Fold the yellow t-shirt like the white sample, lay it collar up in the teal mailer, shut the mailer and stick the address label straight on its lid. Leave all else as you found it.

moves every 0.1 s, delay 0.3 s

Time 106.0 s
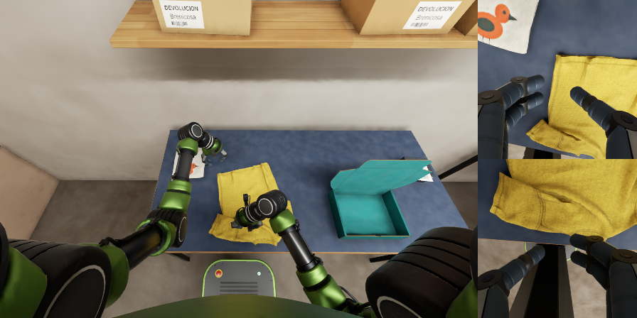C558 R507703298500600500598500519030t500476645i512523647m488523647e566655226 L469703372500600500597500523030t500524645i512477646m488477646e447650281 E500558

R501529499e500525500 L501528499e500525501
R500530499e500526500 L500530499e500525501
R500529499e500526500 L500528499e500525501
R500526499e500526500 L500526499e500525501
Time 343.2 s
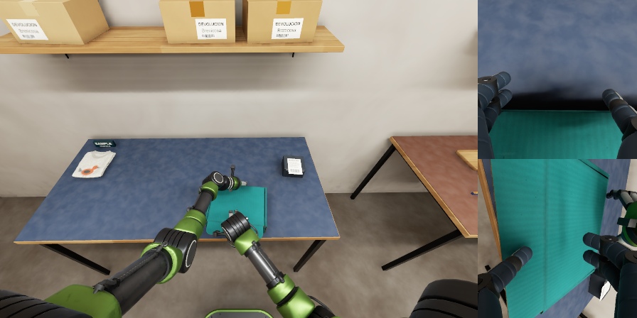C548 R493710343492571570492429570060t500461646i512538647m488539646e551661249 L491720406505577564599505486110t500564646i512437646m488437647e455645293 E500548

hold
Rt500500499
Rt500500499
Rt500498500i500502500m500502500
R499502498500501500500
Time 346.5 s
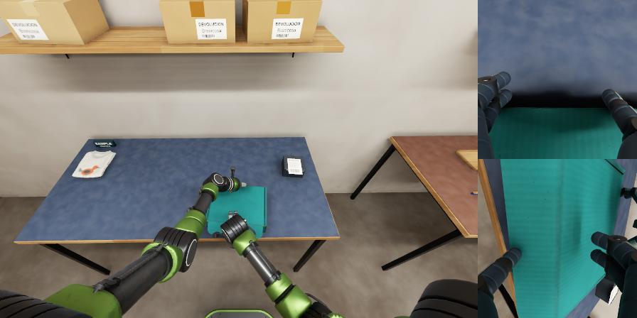C548 R493719344493572570493430571083t500448646i512548647m488548647e549661251 L491721405505577564599505486109t500564646i512437646m488437647e456644294 E500548

R501501505
R501501507
R501501508t500505500
R500502508
R500501507t500507500
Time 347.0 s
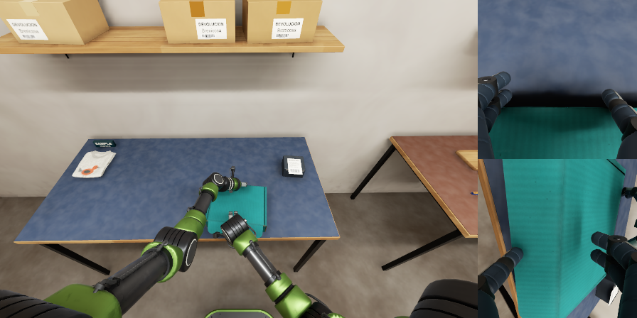C548 R493719345493572569493430571081t500449646i512548647m488548647e549661251 L491721406505576564599505486109t500564646i512437646m488437647e456644294 E500548

R500500507
R501499507
R501498507t500508501 Lt500502499
R501498507
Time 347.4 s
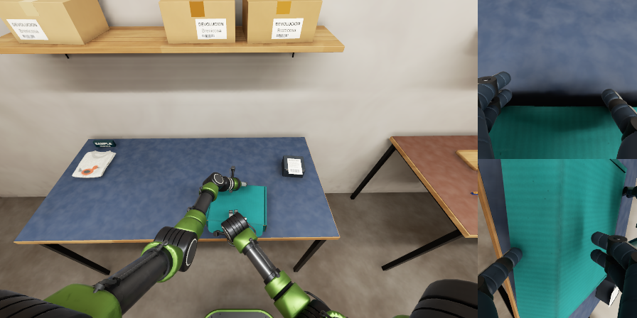C548 R493720346493572569493430571082t500448645i512548647m488548647e548661252 L491721406505576564599505486109t500564646i512437646m488437647e456644294 E500548

R501497507t500509501
hold
R500498505t500510501
Rt500511501
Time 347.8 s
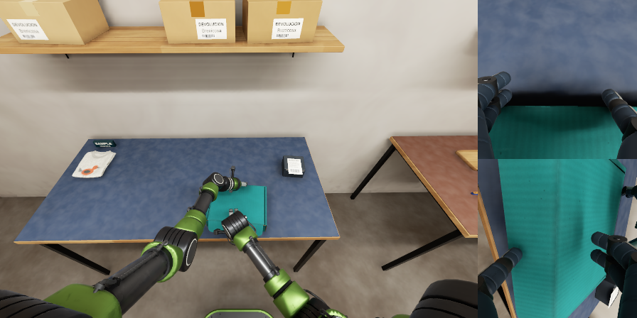C548 R493719348493572569493431572082t500448645i512548647m488548647e548660253 L491721406505576564599505486109t500564646i512437646m488437647e456644294 E500548

R500499504
hold
Rt500510501
Rt500511501
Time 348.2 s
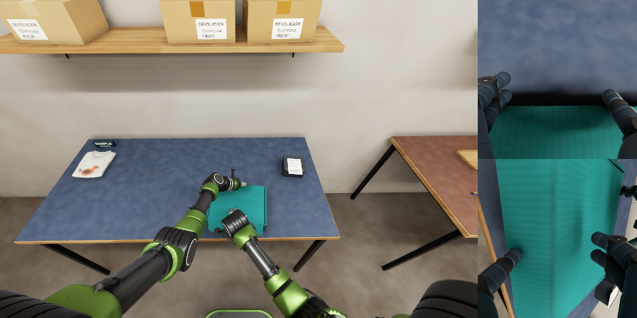C548 R493719348493572569493431572081t500449645i512548647m488548647e547660253 L491721406505576564599505487109t500564645i512437646m488437647e456644294 E500548

R500497504
R500496504
R500494504
R500494504t500510500
R500493504
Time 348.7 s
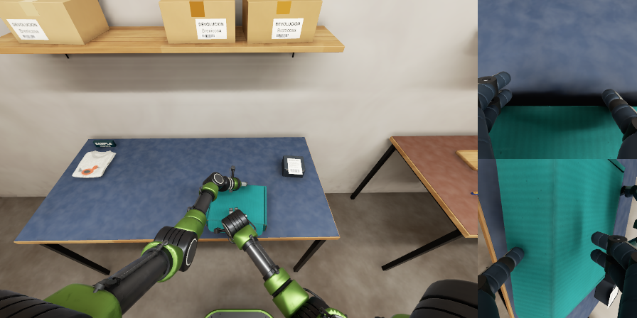C548 R493719348493572569493431572080t500451646i512548647m488548647e547660253 L491721406505576564599505487109t500564645i512437646m488437647e456644294 E500548

R500493504
R500492504t500507500 Lm500500501
R500492504t500506500
R500493504t500505500 Lt500502500
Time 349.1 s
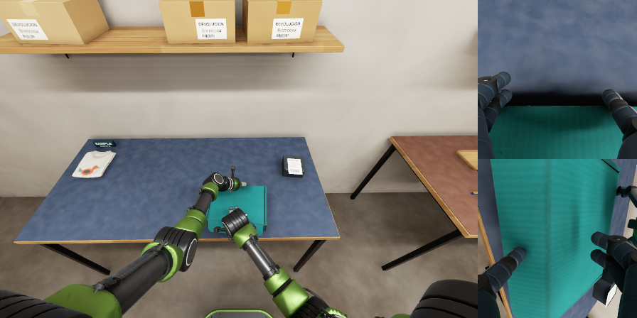C548 R493717349493572569493430572077t500454646i512548647m488548647e547660253 L491721406505576564599505487109t500564645i512437646m488437647e456644294 E500548

R500494503t500504500
Rt500503500
Rt500502500 Lm500500499
Rt500501500
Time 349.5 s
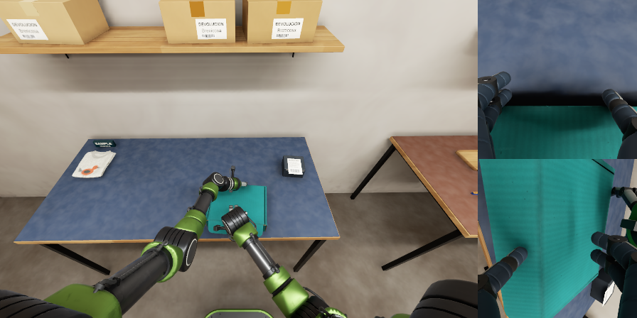C548 R493714350493572570493430571076t500455646i512548647m488548647e547660254 L491721406505576564599505487110t500564646i512437646m488437647e456644294 E500548

Rt500501500 Lt500502499m500500499
Rt500500501
hold
R501498499t500499500
R500497498
R500496495
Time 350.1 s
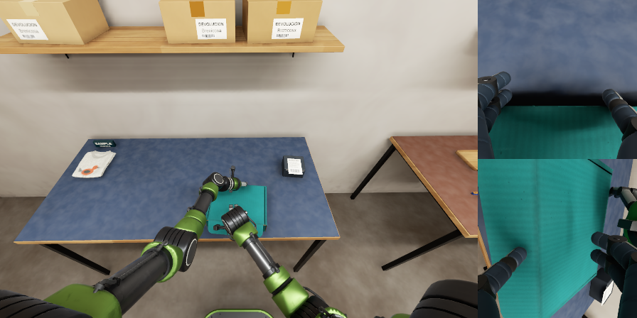C548 R493714350493571570493430571077t500454645i512548647m488548647e547660254 L491721406505576564599505486110t500564646i512437646m488437647e456644294 E500548

R500494493t500499500
R500492490
R499491489 Lt500501500
R499491487t500499500
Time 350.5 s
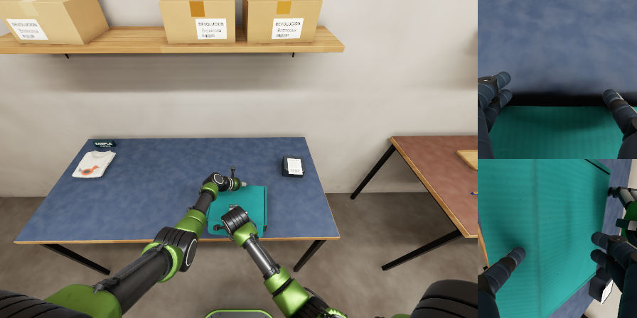C548 R493713349493571570493430571078t500452645i512548647m488548647e548660253 L491721406505576564599505486110t500565645i512437646m488437646e456644293 E500548

R499492487
R499492488 Lt500499500
R499494489
R500495491
